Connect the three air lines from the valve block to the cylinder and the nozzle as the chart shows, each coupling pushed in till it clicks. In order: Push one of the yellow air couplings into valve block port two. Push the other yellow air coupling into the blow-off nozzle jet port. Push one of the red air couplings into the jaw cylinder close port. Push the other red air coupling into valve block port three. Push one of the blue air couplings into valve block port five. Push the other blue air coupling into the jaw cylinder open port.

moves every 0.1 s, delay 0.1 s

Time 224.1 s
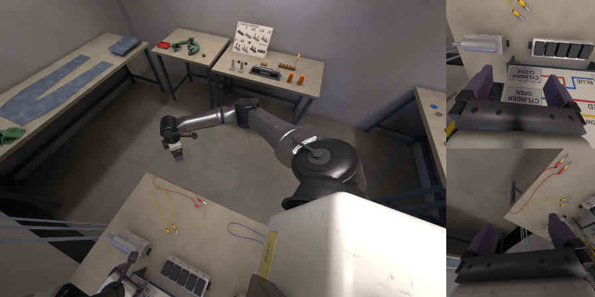C561 R441669340489599491546497411094e526613354 L418678215496598518585513449094e448635130

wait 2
R500500498499500501500
R499500495497499502500
R498500491494498502500
R498500488492498503500e502500501
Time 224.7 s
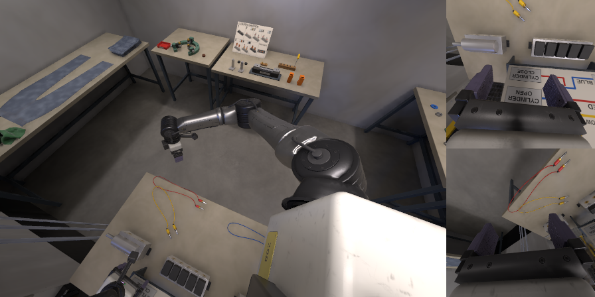C561 R440669338487598486547494412094e527614354 L418678215496598518585513449094e448635130

R497499484490498505500e504499502
R497498482488498507500e505499502
R496496479486498508500e506500501
R495494478485498509500e507501501
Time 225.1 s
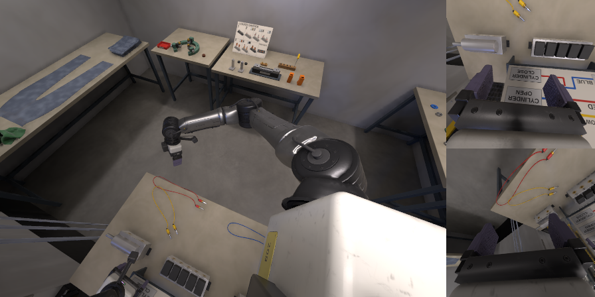C561 R439668330479593469551484415094e529614354 L418678215496598518585513449094e448635130

R494491477483499510500e507502501
R493488477482501511500e508501502
R492485477481502512500e509501502
R491483479480504513500e509501502
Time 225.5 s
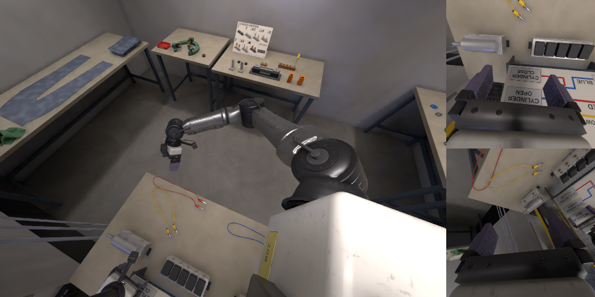C561 R436664320465578448554471421094e532614355 L418678215496598518585513449094e448635130

R490480482480506513500e510501502
R490477488480509513500e511500502
R489476493480512514500e512500502
R488476499480515513500e512501502
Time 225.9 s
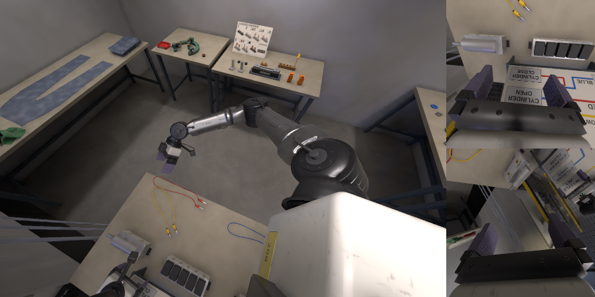C561 R431654315444551434551459425094e536614356 L418678215496598518585513449094e448635130

R488478505481518511500e512501502
R488480512483520509500e512501501
R490484519484522506500e512500501
R492490526485525503500e513499502
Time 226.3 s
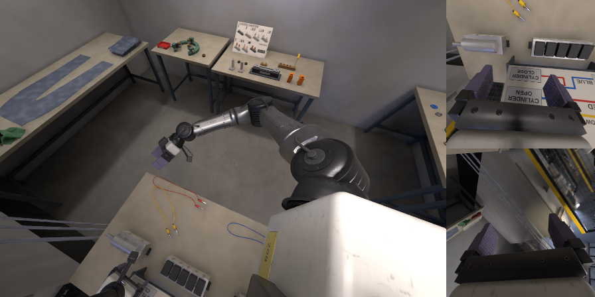C561 R426645319421526444536445424094e541614357 L418678215496598518585513449094e448635130

R495498531487526500500e513500502
R499506533489526496500e513500501
R504513535490527492500
R509520535491526489500e513498501
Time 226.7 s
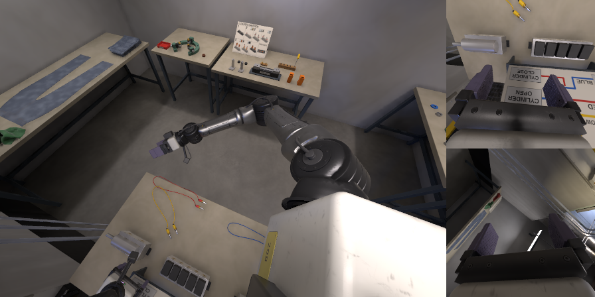C561 R426647333406524474503432427094e547613358 L418678215496598518585513449094e448635130

R516527533492525485500e513499501
R522533528493523481500e512499501
R528537523493520478500e511498502
R533539518493517476500e511497502
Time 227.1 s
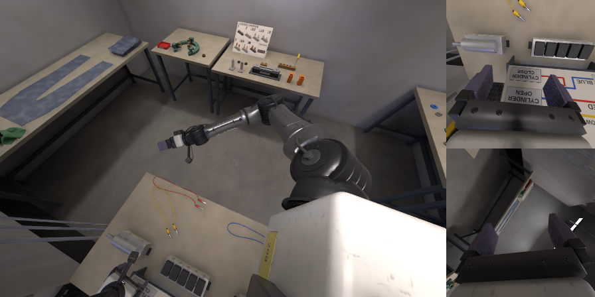C561 R435661346412547502461429441094e552613358 L418679215496598518585513449094e448635130

R538539512493515474500e510497501
R542537505492512473500e510496501
R545534499492509473500e509496501
R547531494492506473500e509497501
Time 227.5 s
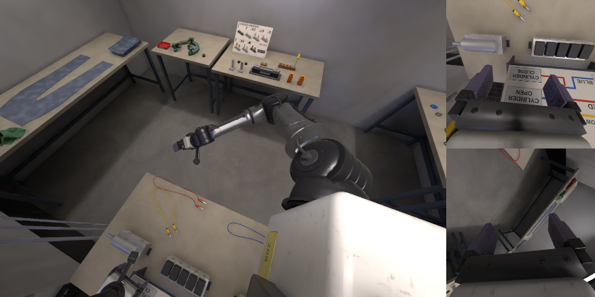C561 R452677349437577509427446458094e556611358 L418678215496598518585513449094e448635130

R546526489491503474500e508497501
R546522486490501475500e507497501
R545516484490500476500e506497501
R542512483489499478500e506497501
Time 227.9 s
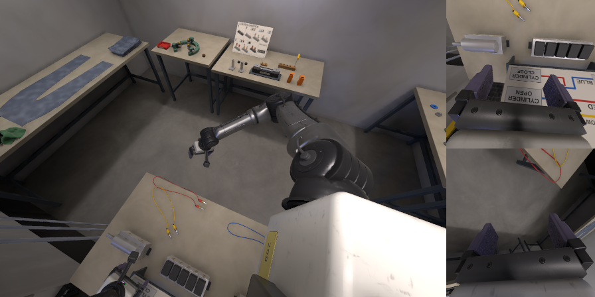C561 R472686343469595498411471466094e560610359 L418679215496598518585513449094e448635130

R538507483489498480500e505497501
R535504483490497482500e504497501
R530501484491497485500e504498501
R526500486492498487500e504499500
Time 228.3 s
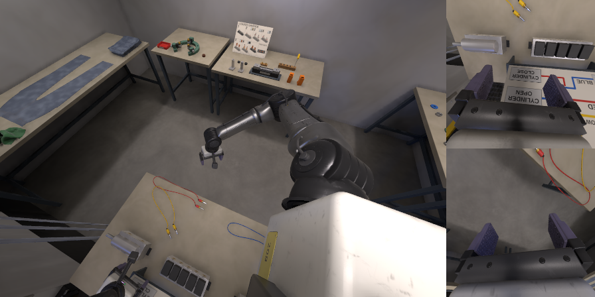C561 R488688336496598483407490466094e562609359 L418678215496598518585513449094e448635130

R521498489493498489500
R517498490494498492500
R513498493495498494500
R509499495497499496500
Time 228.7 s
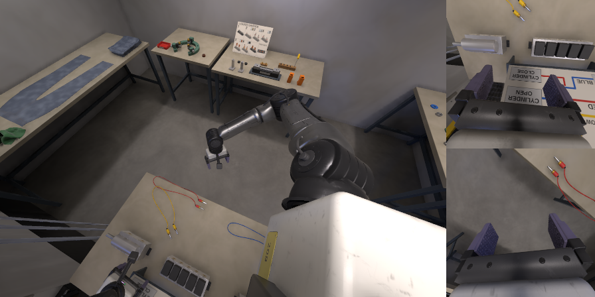C561 R495688331509596474407499464094e563608359 L418678215496598518585513449094e448635130

R503499498498499498500
hold
hold
R500500500
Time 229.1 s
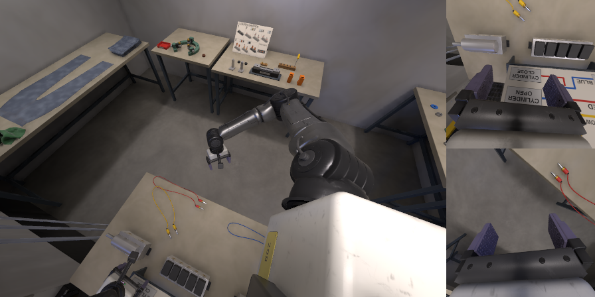C561 R496687331511596473407500463094e563608359 L418678215496598518585513449094e448635130

hold
R504502499500502500460 L501497503
R513504498500504500460 L504490509
R524508497500507500460 L507481516
R533511496500510500460 L510474523
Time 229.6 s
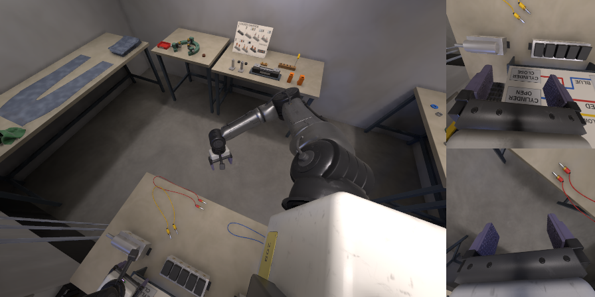C561 R502689330509596472405500468081e567606360 L419674218496598518585513449094e447636133

R539513494500513500460 L511468527
R543514494500514500460 L512466529
R545515493500514500466 L513465530
R545515493500514500500 L513465531
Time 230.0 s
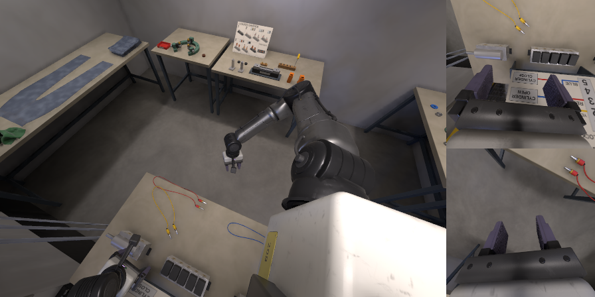C561 R519695327504596471401500487045e577599360 L424660230496598518585513449094e443636145

R543514494500513500500 L512466530e485496535
R540513494500512500500 L512468528
R534511495500511500500 L510473523
R525509496500508500500 L508480517e491493522
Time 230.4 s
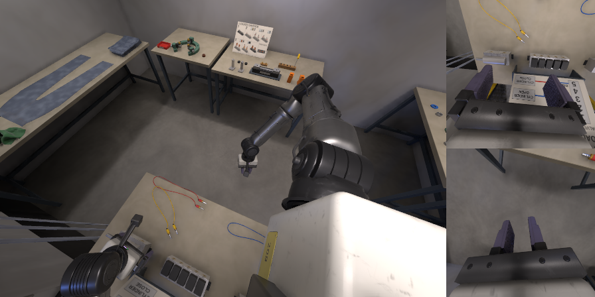C561 R536701324498596471400500506029e583593360 L429646242496598518585513449094e437635159

R516506498500505499500 L504488511e491491512
hold
L500499501
hold
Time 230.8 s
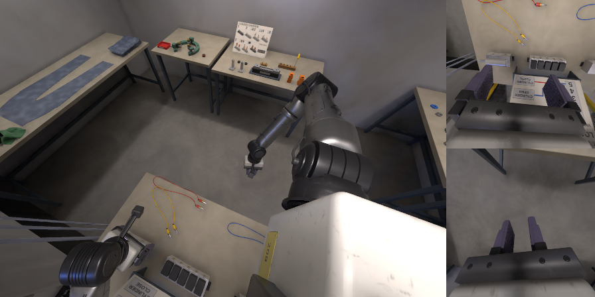C561 R540702324498596471401501510029e584592359 L431643245496598518585513449094e435632162

hold
B500500502
B501500508
B503500517
B504500527
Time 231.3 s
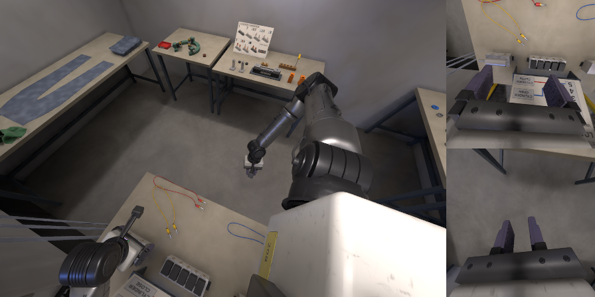C561 R539702324498596471400501509029e581592361 L430644243496598518585513450094e436632160

B505500537
B507500546
B508499554
B509498561
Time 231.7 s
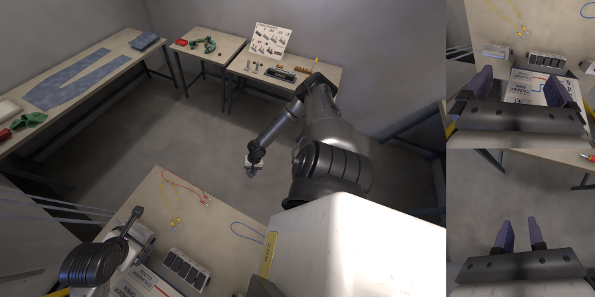C561 R532702326499596471400501505029e571592365 L426643241495598518587513453094e435632157

B510499568
R500500499 B512498573
B512496578
B512496580
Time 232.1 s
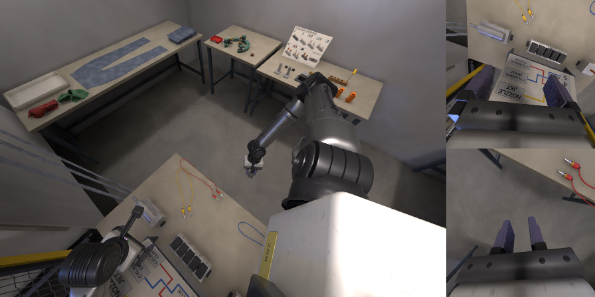C560 R533702324499596471400501504029e570592364 L428643239495598518588513454094e439632154

B512496582
B512495583
B512493583
B511493580
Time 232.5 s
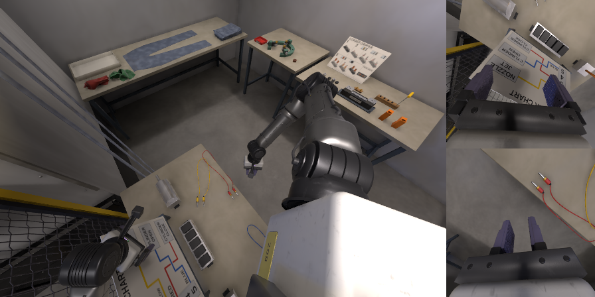C560 R527701328500596471400501503029e563591368 L423643241495598518588513455094e435632157

B510493577
B509493573
B508493568
B507493561
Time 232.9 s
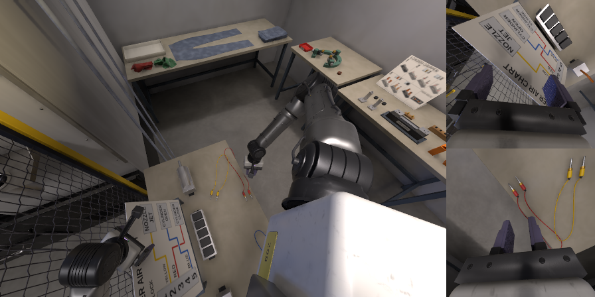C560 R532701327500596471400501503029e570591367 L428642241495598518588513455094e440631157

B506494554
B505495546
R500500500 B503496538
B502496529
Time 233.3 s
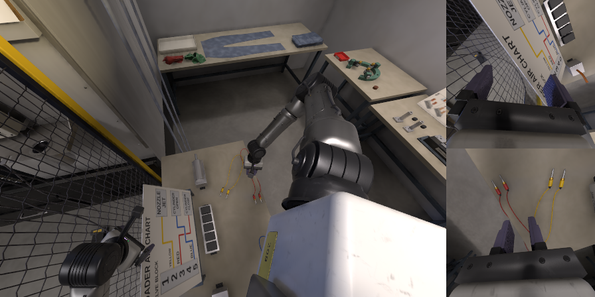C561 R536701322499596471400501507029e577591360 L429642240495598518587513452094e438631156

B501498519
hold
hold
hold
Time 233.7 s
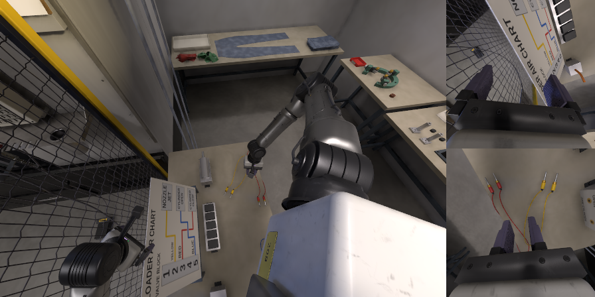C560 R541704325498596471400501510029e585594361 L432645245496598518585513449094e437634163

hold
hold
hold
R493509499500502500500
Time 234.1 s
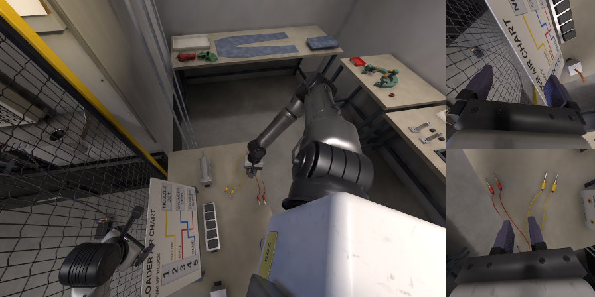C561 R540703325498596471400501508029e584593361 L432644244496598518586513450094e438633161

R486520498500504500500
R477530495500506500500
R473537495500508500500
R469541495500509500500
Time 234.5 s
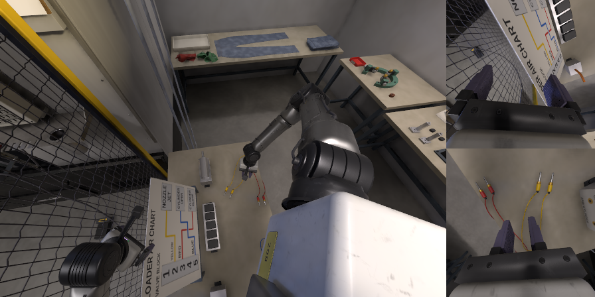C561 R532714323496596471401501517029e581607357 L432644244496598518586513450094e438633161

R469542495500509500500
R469543495501509500500
R469543495501509500500
R471541495500508500500
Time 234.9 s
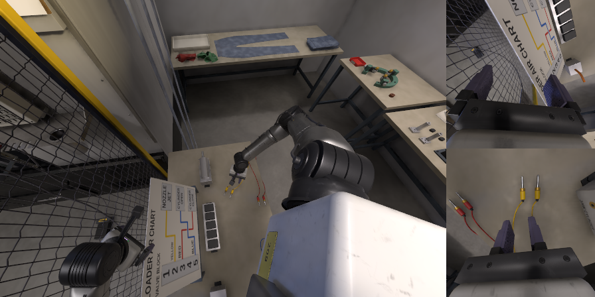C561 R518733321492596472405501530029e572626348 L432644244496598518586513450094e438633161

R473537496500507501500
R480529497501506501500
R486520498501504500500
R494510500
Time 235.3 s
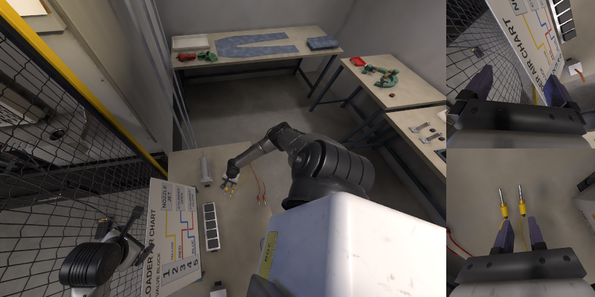C561 R509746319489596472407500538029e564637340 L432644244496598518586513450094e438633161

R498503501500501500500
R500500501
hold
hold
R498509495501501500500
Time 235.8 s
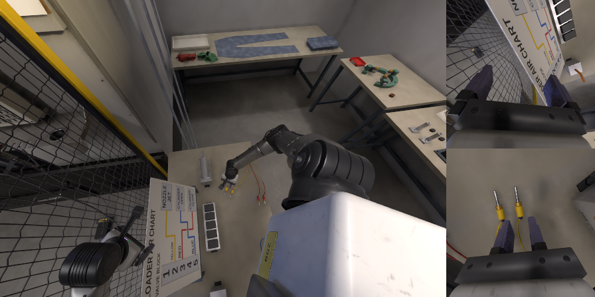C561 R509746319489596472408500539029e564638340 L432644244496598518586513450094e438633161

R496517491
R495521488
R497519493
R499514498
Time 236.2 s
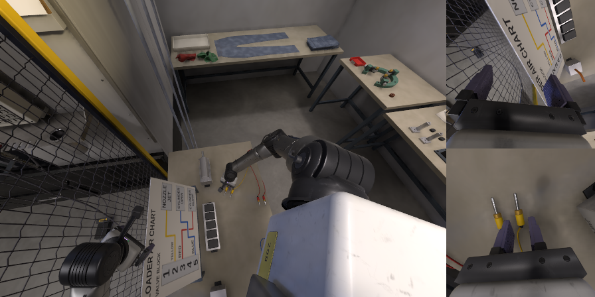C561 R507753316489596473408500539029e560644334 L432644244496598518586513450094e438633161

R499508500
R500504500
hold
R500502500500500500472
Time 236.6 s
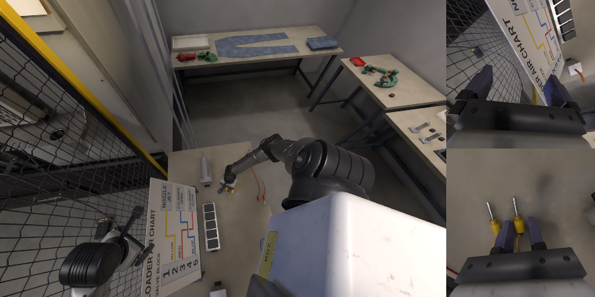C561 R507756316489596473408500539028e559645332 L432644244496598518586513450094e438633161

hold
hold
hold
hold
hold
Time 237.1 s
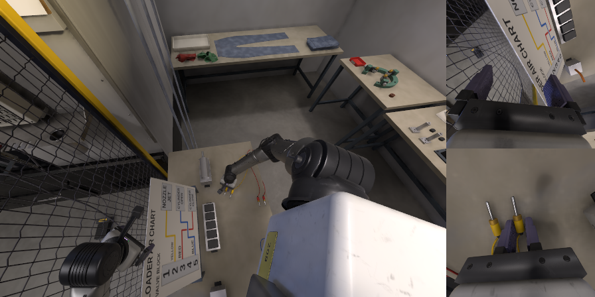C561 R507756316488596474408500540015e559645332 L432644244496598518586513450094e438633161

hold
hold
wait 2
R500491495500504500500
R501479490500509500500
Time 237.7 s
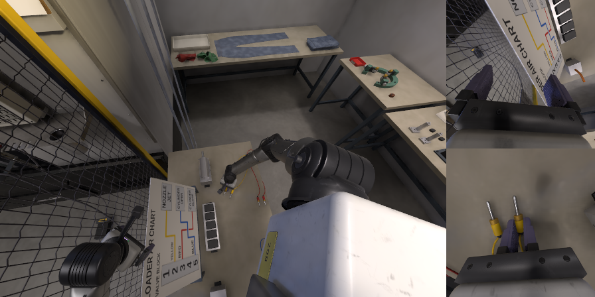C561 R507755315488596474409500541014e560644333 L432644244496598518586513450094e438633161

R504469484500514500500
R505467476499517500500
R506475465499519500500
R508486457499520500500
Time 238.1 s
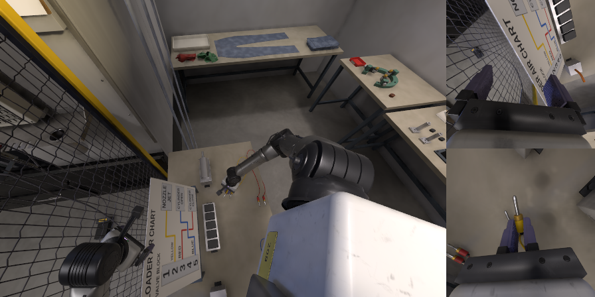C561 R509743305483596477421500561014e571640335 L432644244496598518586513450094e438633161

R510496451499520500500
R510501449500520500500
R510503447500520500500
R511503447500519500500
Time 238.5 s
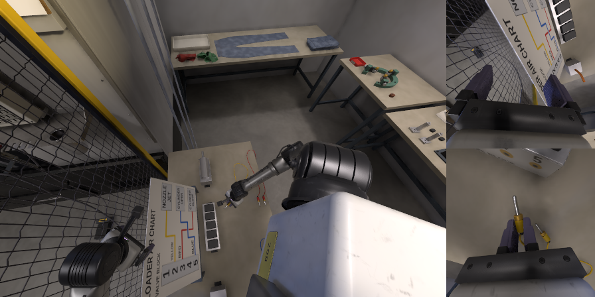C561 R513742284477596482443501582014e583648318 L432644244496598518586513450094e438633161

R511503448500519499500
R510503449500520500500
R507504454499519500500
R503505460499516500500
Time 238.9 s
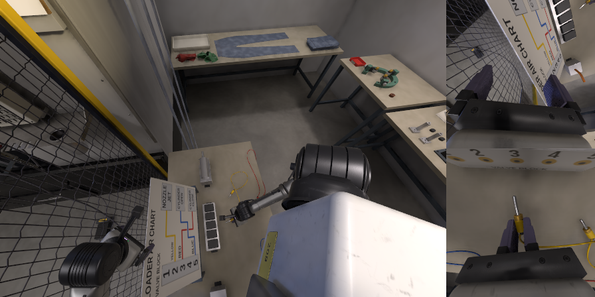C561 R518743263473596489468502595014e593653293 L432644244496598518586513450094e438633161

R494505472500512500500
R487506480500508500500
R483506489500505500500
R483505495500503500500
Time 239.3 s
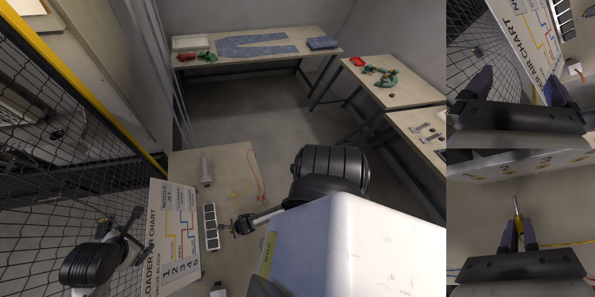C561 R513746254472596492481502598014e590656280 L432644244496598518586513450094e438633161

R489503498500502500500
hold
R500500500
hold
